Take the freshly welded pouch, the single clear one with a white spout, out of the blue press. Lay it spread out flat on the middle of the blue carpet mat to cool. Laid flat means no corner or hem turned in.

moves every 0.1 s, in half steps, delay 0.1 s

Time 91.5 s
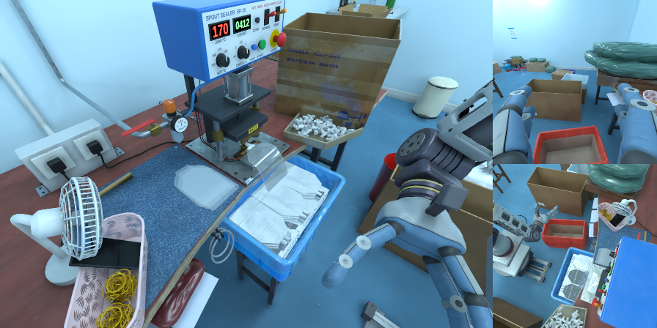C543 R541575267446520418416498554126t518426647i518574647m482574647r482426647e615479299

hold
R499498515502508489500
R496498537509522471500
R494494557513536458500
R494496568514544449500
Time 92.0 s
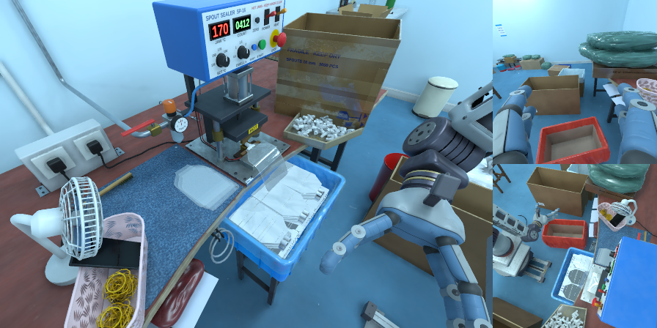C543 R540575274441534427425510565126t518426647i518574647m482574647r482426647e624475295

R493498572515548446500
R492500575516552448500
R489502573516556454500
R491508573514560459500
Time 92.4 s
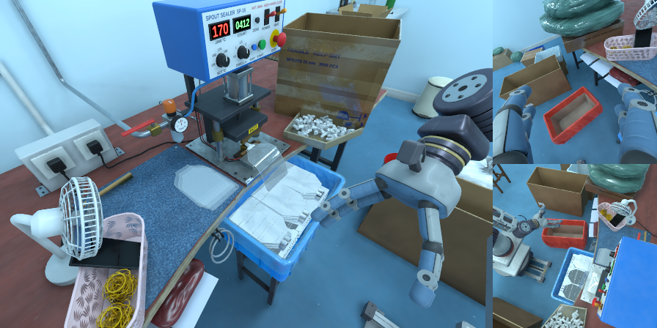C543 R539576288437560451455523586126t518426647i518574647m482574647r482426647e637472289

R490514571514566466500
R490522569512568473500
R488528565511570483500
R488538563510572492500
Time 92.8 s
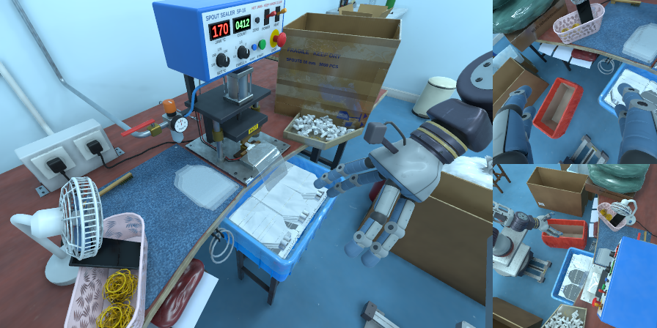C543 R537580304438577486504521598126t518426647i518574647m482574647r482426647e643471285

R491534548508560499500
R495526529505540502500
R501518516504524501500
R501516515504518501500
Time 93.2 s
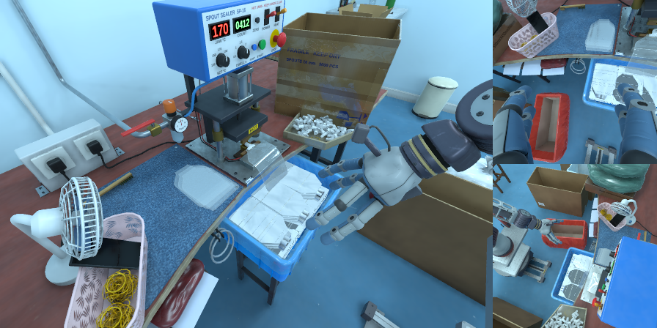C543 R535586314439578513540516590126t518426647i518574647m482574647r482426647e640472285

R498512511503516503500
R496512512501518504500
R498514513501518504500
R499516515503518503500
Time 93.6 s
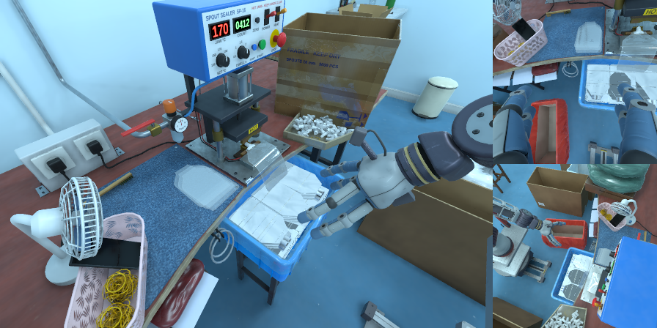C543 R535589317440577522551515584126t518426647i518574647m482574647r482426647e636472285

R498524526504528507500
R497540547505550515500
R497558565503562522500
R497566573501560529500
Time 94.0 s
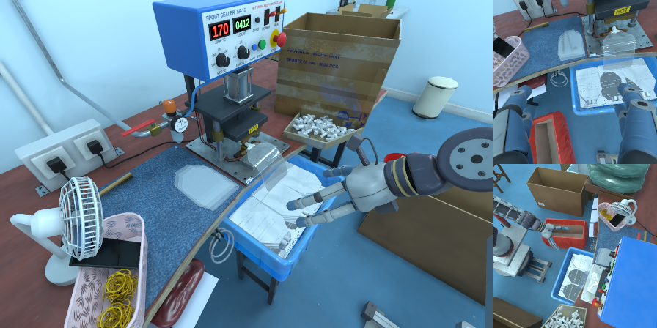C543 R535595325443572541571518568126t518426647i518574647m482574647r482426647e628474287

R502570580500554536500
R507572582498546543500
R512574585493538549500
R516574585488530553500
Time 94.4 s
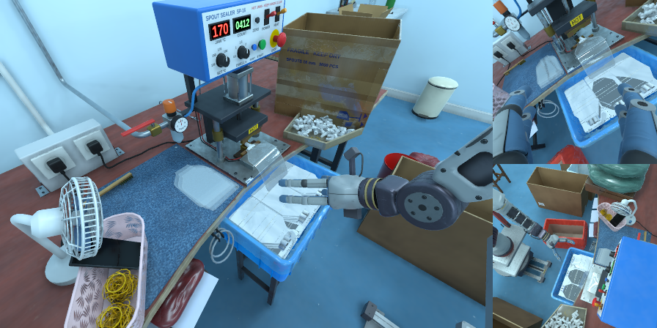C543 R536611345444555562583544535126t518426647i518574647m482574647r482426647e598486298

R521574586486526553500
R525574585486520558500
R531572585483516561500
R539572582482512565500
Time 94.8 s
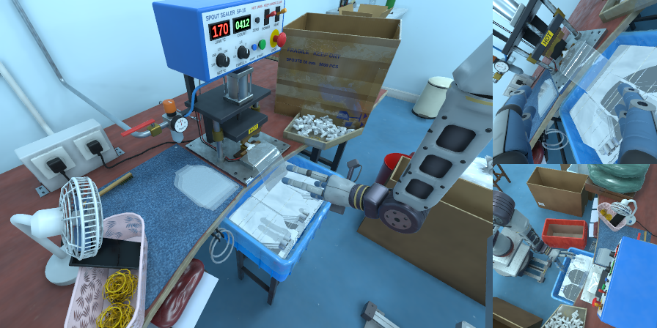C543 R541626363435538566562577517126t518426647i518574647m482574647r482426647e581508322

R540566575483510563500
R537558565485508556500
R529540547489506542500
R514520523494502521500
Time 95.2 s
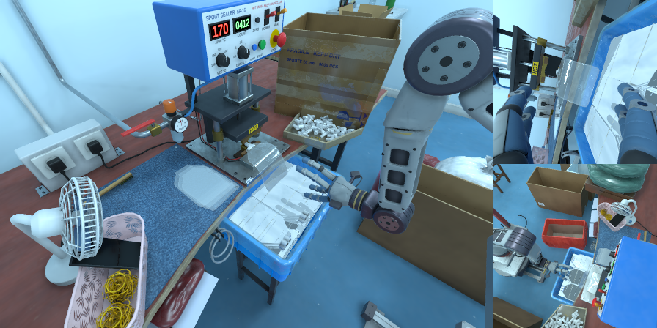C543 R548637376429519568531595506126t518426647i518574647m482574647r482426647e579530343

R504504505500500506500
hold
hold
R492506503501500502500t500503500i500497500m500497500r500503500
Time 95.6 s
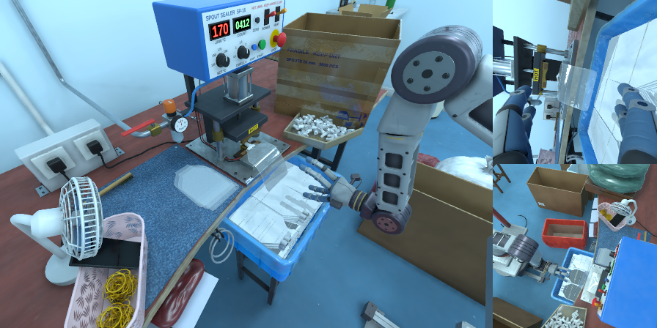C543 R549638377428515568525597505126t518426647i518574647m482574647r482426647e580536349

R484516503502500506500t500505500i500495500m500495500r500505500
R472520505504498505500
R462518507504496505500t500504500i500496500m500496500r500504500
R453518510503494503500t500503500i500496500m500496500r500504500
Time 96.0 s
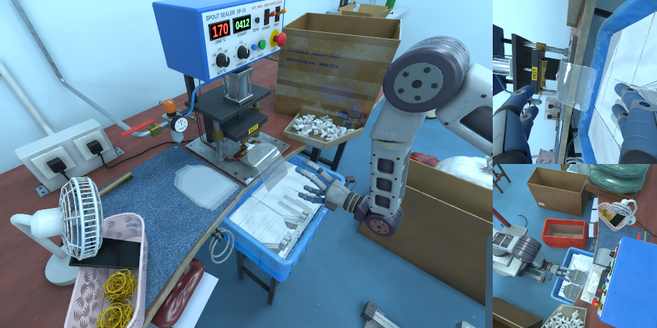C543 R545641378427512567522597507122t518431647i518569647m482569647r482431647e578540349

R448518514503494503500t500503500i500496500m500496500r500504500
R448516520t500503500i500496500m500496500r500504500
R450516526503498501500t500503500i500496500m500496500r500504500
R453510531t500503500i500496500m500496500r500504500
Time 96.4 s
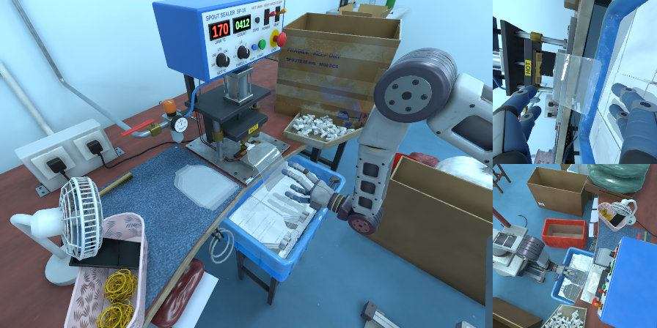C543 R533645383425509565520598510111t518436647i518563647m482563647r482437647e574546347

R457510534t500503500i500496500m500496500r500504500
R462506532499500498500t500503500i500496500m500496500r500504500
R469506527t500503500i500496500m500496500r500504500
R480500522t500503500i500496500m500496500r500504500
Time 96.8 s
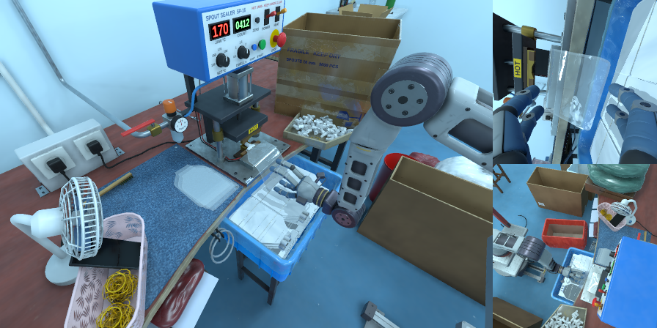C543 R525647389424509565520597510103t518439647i518559647m482559647r482441647e574547348

R486496515t500503500i500496500m500496500r500504500
R492492509t500503500i500496500m500496500r500504500
R497490503t500503500i500496500m500496500r500504500
R502488499t500504500i500496500m500496500r500504500
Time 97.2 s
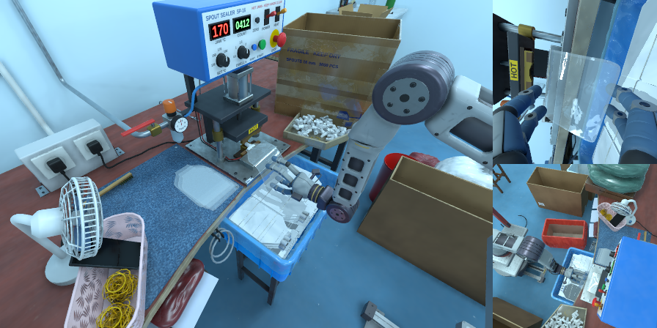C543 R523646392425509565520597510096t518443647i518555647m482555647r482445647e574546348

R502486499t500504500i500496500m500496500r500504500
R502488499t500504500i500496500m500496500r500504500
R504488499t500503500i500496500m500496500r500504500
R506488498t500503500i500496500m500496500r500504500
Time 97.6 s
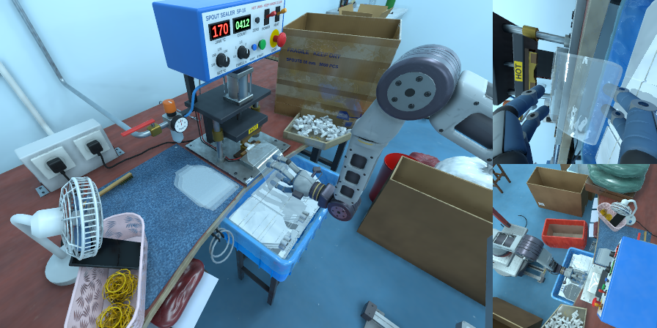C543 R523643391425509565520597510087t518447647i518550647m482550647r482450647e575543347

R506488498t500503500i500496500m500496500r500504500
R505490496t500504500i500495500m500496500r500504500
R507488496t500504500m500495500r500505500
R507488496t500504500i500495500m500495500r500505500
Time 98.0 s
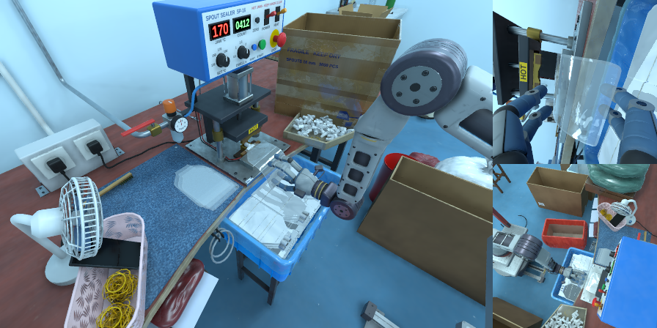C543 R525640391425509565520597510077t518452647i518545647m482545647r482455647e576540347

R507488496t500504500i500495500m500495500r500505500
R507490496i500495500m500495500r500505500
R509488495t500504500i500495500m500495500r500505500
R509488495t500504500i500495500m500495500r500505500
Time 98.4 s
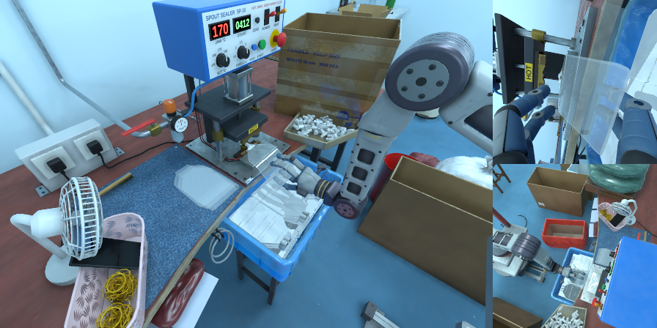C543 R526638390425509565520597510069t518455647i518540647m482540647r482460647e576538347

R509488495t500505500i500495500m500495500r500505500
R509490495t500505500i500495500m500495500r500505500
R509490495t500505500i500495500m500495500r500505500
R507490496t500505500i500495500m500495500r500505500
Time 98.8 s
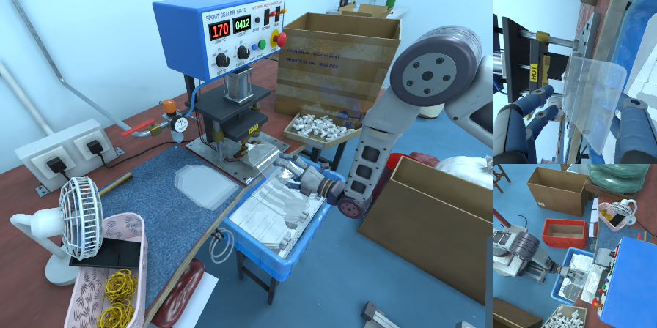C543 R528636389425509565520597510056t518462647i518534647m482534647r482466647e578535346

R507490496t500505500i500495500m500495500r500505500
R508492497t500505500i500495500m500495500r500505500
R508492497499500498500t500505500i500494500m500494500r500506500
R507494496t500506500i500494500m500494500r500506500
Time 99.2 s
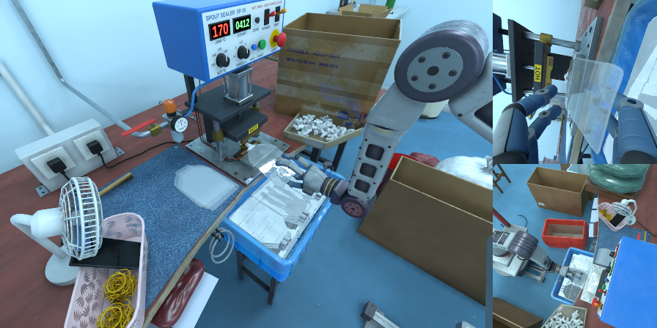C543 R530634388425509565521597510045t518468647i518529647m482529647r482471647e579533346

R507496496t500506500i500494500m500494500r500506500
R506498498t500506500i500494500m500494500r500506500
R506496498t500506500i500494500m500494500r500506500
R506496498t500506500i500494500m500494500r500506500
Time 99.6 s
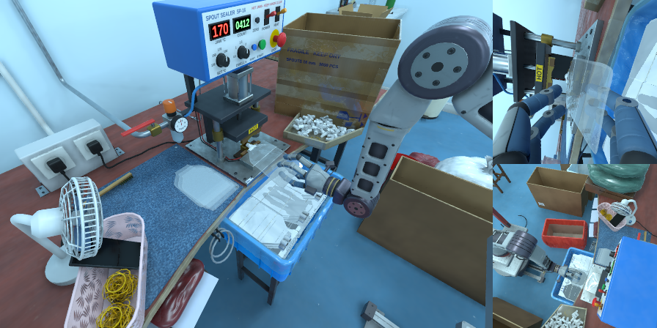C543 R531633387425510565521597510032t518474647i518523647m482522647r482478647e579532346

R506498498t500506500i500494500m500494500r500506500
R504500499497500499500t500506500i500494500m500494500r500506500
R504500499t500506500i500494500m500494500r500506500
R504498499500500500500t500506500i500494500m500494500r500506500
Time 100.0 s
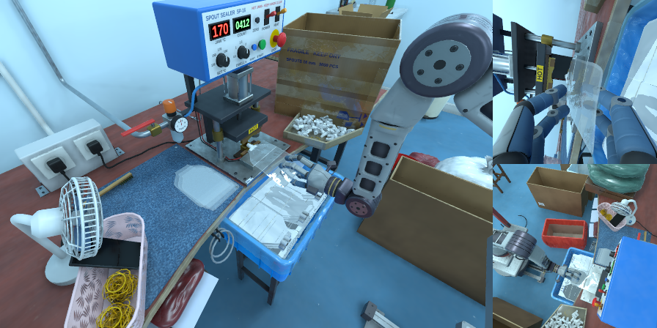C543 R532633387425511565522597509018t518482647i518516647m482516647r482484647e580532346

R502496499t500506500i500494500m500494500r500506500
Rt500506500i500494500m500494500r500506500
Rt500506500i500494500m500494500r500506500
Rt500506500i500494500m500494500r500506500
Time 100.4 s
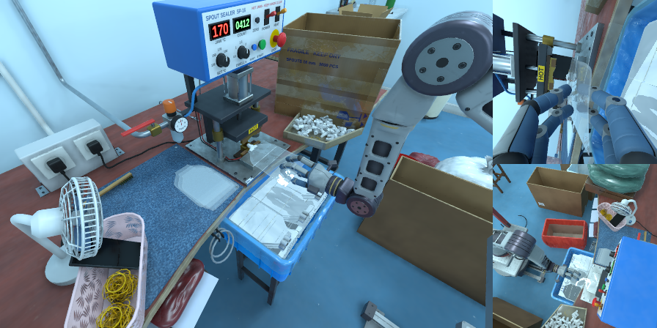C543 R532632387425510565521597509004t518489647i518510647m482509647r482491647e580531346

Rt500506499i500494499m500494499r500506499
Rt500506500i500493499m500493499r500508499
Rt500507499m500492498
Rt500505498i500493497m500492497r500508497
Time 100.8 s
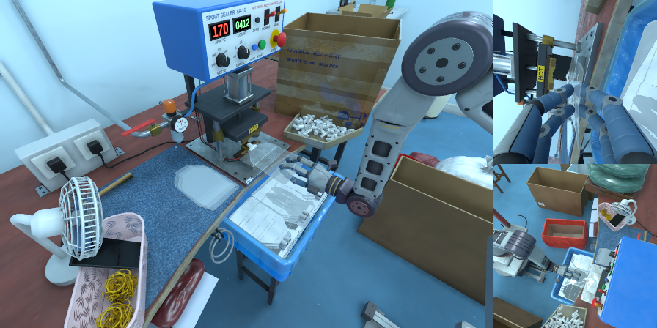C543 R532632387425510565521597509000t518492648i518508648m482508649r482492649e580531346

Rt500510495i500485493m500484493r500516493
R503498497t500515493i500478490m500477489r500522489
R516486486t500516493i500477489m500476488r500524488
R528468476
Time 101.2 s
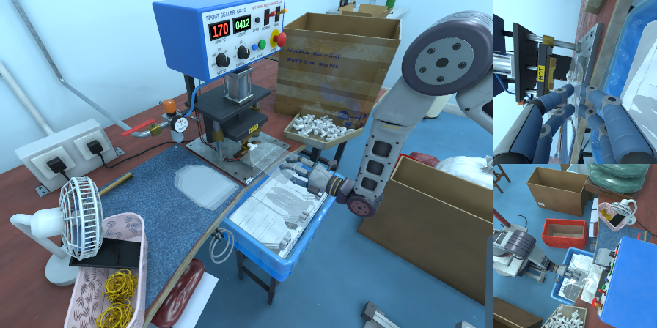C543 R534631385425511565522597509000t518492648i518507649m482508649r482492649e580530345

R525444475t500516492i500477488
R511422483
R492406494
R475402507
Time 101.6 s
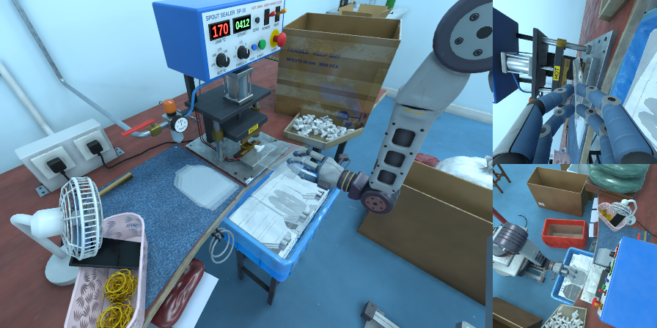C543 R537619382425511565522597509000t518492648i518507649m482508649r482492649e584520341

R455406517500498500500
R443414526
R439424527
R444436521498500501500
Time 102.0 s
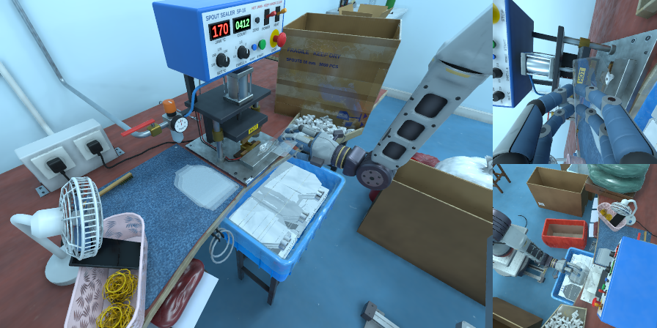C543 R527600386424510564521597509000t518492648i518507649m482508649r482492649e593503331

R455452516
R465466510
R481482506
hold
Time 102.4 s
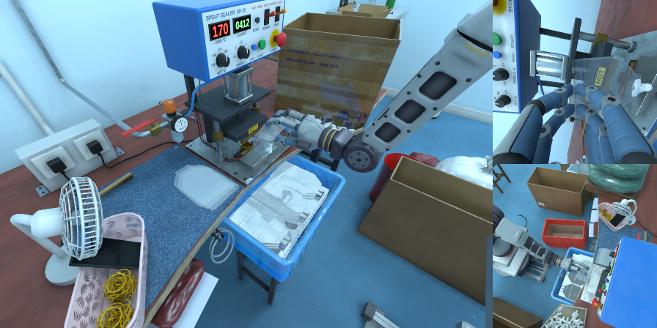C543 R518590389424511564521597509000t518492648i518507649m482508649r482492649e596497325

R500500500
hold
hold
hold
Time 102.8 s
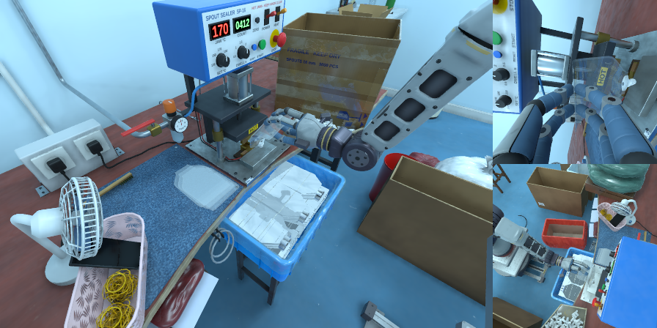C543 R518590389424511564521597509000t518492648i518507649m482508649r482492649e596497325

hold
hold
hold
hold
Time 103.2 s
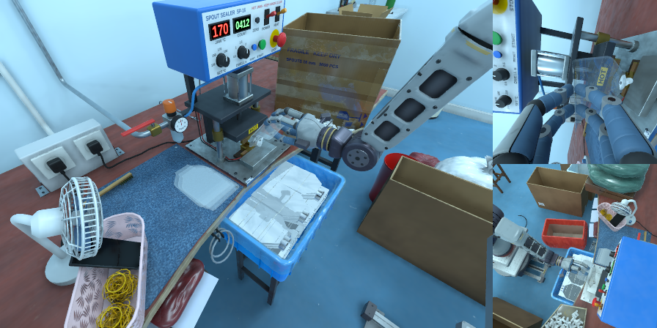C543 R518590389424511564521597509000t518492648i518507649m482508649r482492649e596497325

hold
hold
hold
hold
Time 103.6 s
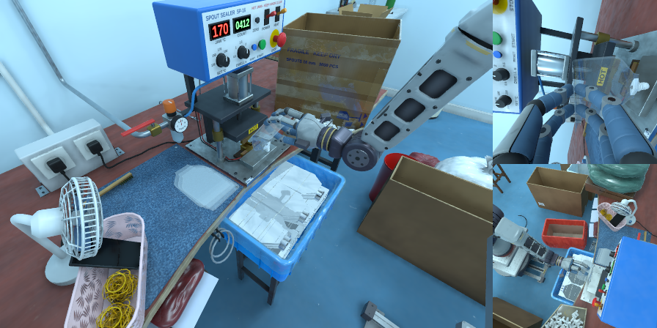C543 R518590389424511564521597509000t518492648i518507649m482508649r482492649e596497325

hold
hold
hold
hold
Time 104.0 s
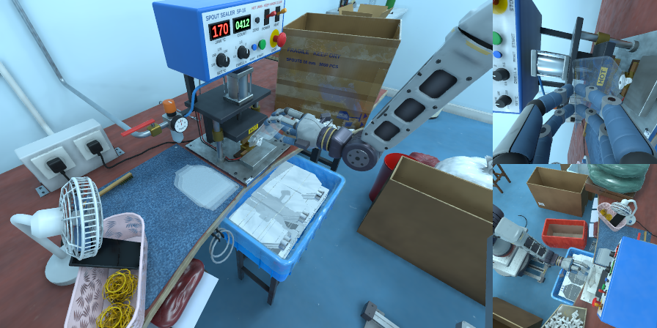C543 R518590389424511564521597509000t518492648i518507649m482508649r482492649e596497325

hold
hold
R483500487499500503500
R463500472497500503500
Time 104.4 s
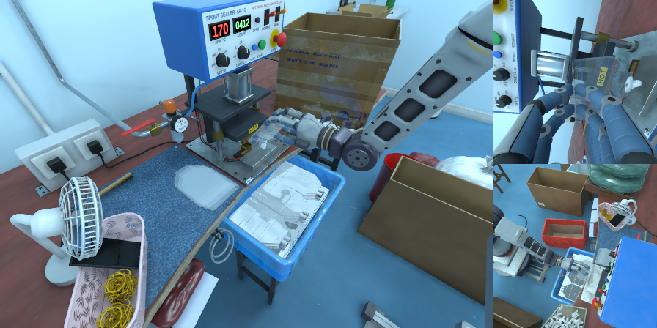C543 R518590389424511564521597508000t518492648i518507649m482508649r482492649e596497325

R443502456496498506500
R429500448496498506500
R419502441496498506500
R414502439494498508500
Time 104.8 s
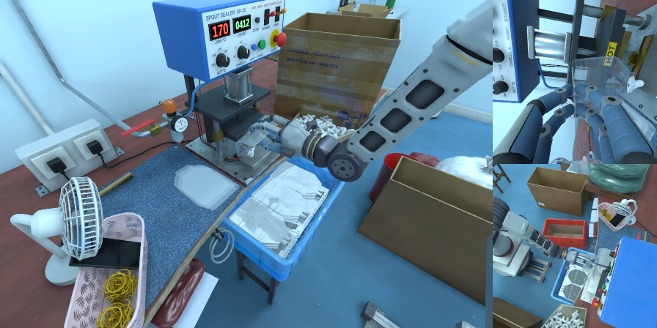C543 R502590378423509563516598505000t518492648i518507649m482508649r482492649e588500318

R410506440494496508500
R410506440494496506500
R408508443491496505500
R409512444491496505500
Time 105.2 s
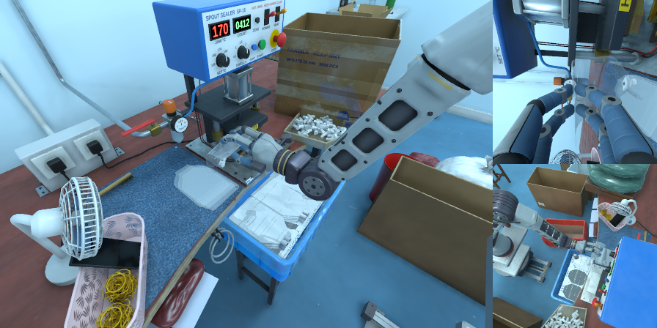C543 R483592366421508561511599501000t518492648i518507649m482508649r482492649e578505310

R407512449491496505500
R403512453494496506500
R402512460495494504500
R400512467
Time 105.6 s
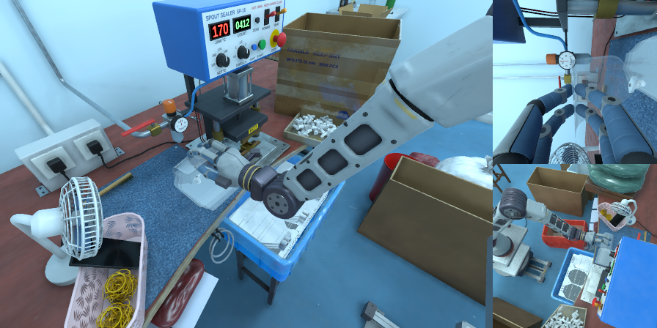C543 R465594357419508558508600497000t518492648i518507649m482508649r482492649e571511305

R397506476498494501500
R395508483498494501500
R395510496498494501500
R395514508
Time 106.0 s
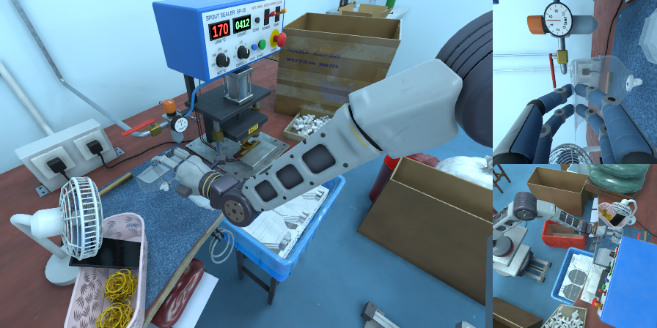C543 R440596352417509555507600495000t518492648i518507649m482508649r482492649e560526302

R401514525501496502500
R410514533
R428514535500496500500
R445514530
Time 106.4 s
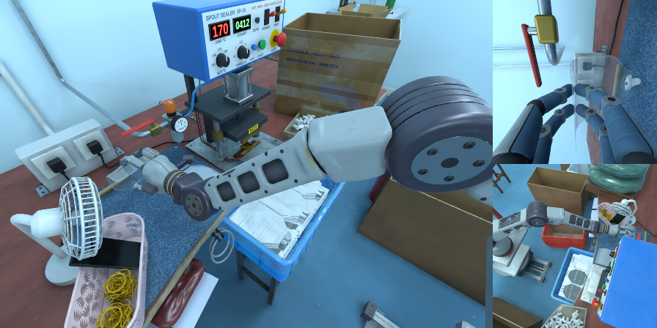C543 R423599357416508553507600495000t518492648i518507649m482508649r482492649e554540305

R460516524
R470522517
R487522506
R505522496
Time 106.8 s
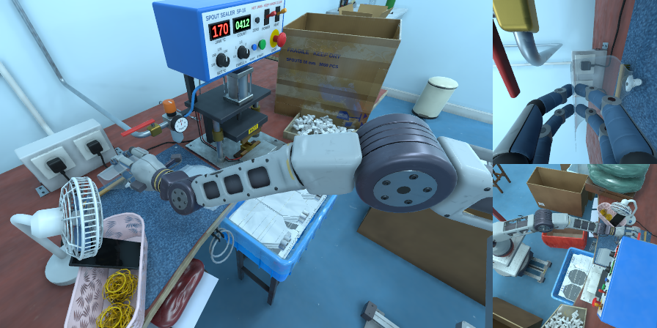C543 R415603361415509552507600495000t518492648i518507649m482508649r482492649e550554307

R525522487499498496500
R542528479495496491500
R552534474489498480500
R553546469484500472500
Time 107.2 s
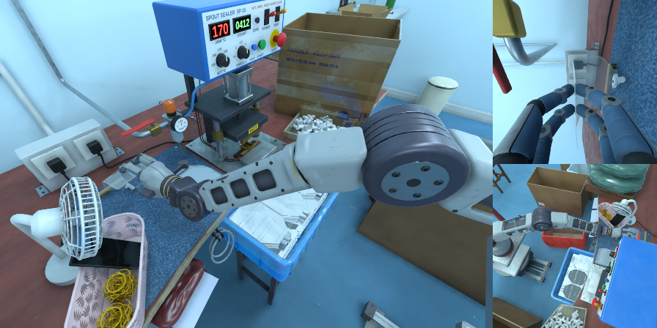C543 R421608358415514551511599493000t518492648i518507649m482508649r482492649e551551307

R547550471483500468500
R541556478481500470500
R532554483485500475500
R525548485489500480500
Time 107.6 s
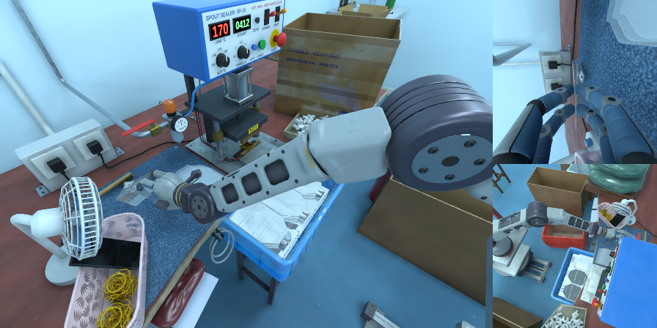C543 R431621352421539547533592480000t518492648i518507649m482508649r482493649e554540305

R518544490493500486500
R513536494495500491500
R508524497
R504508499499500498500
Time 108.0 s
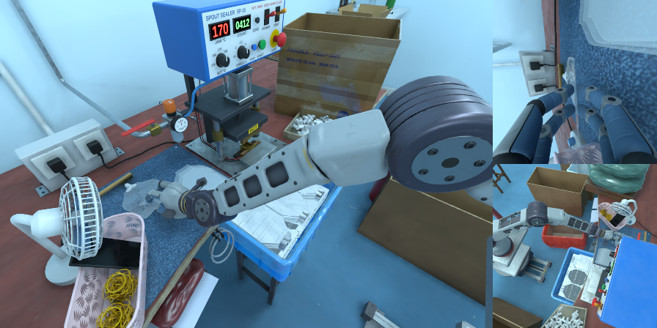C543 R434629350424546545539589476000t518492648i518507649m482508649r482493649e554540305

hold
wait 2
Ri500478489m500476488r500523488
R500498500499500498500t500504496i500490494m500489493r500510494
R500496500t500483499i500515498m500514498r500485498
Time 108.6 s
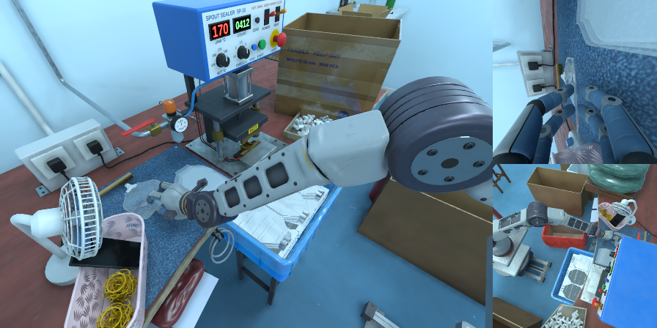C543 R434629350424547545540588476000t518492648i518507649m482508649r482493649e554540305

R504496499t500473499i500532498m500531498r500468498
R509496495t500470500i500536500m500535499r500464499
R512494492t500479499i500525500m500525499r500475499
R520494489m500511499r500489499
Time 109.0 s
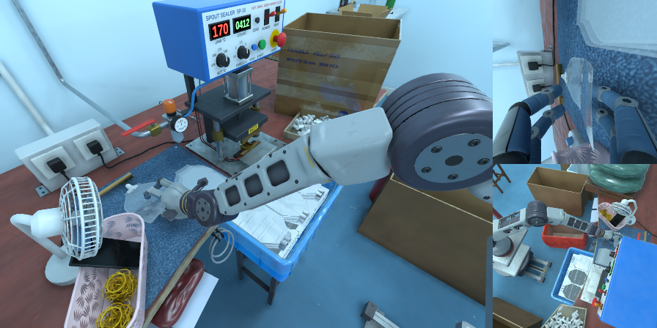C543 R435628349424547545541588476053t518465647i518535647m482535647r482465647e555538304

R528494484
R537492479t500499500
R544494474
R550494472
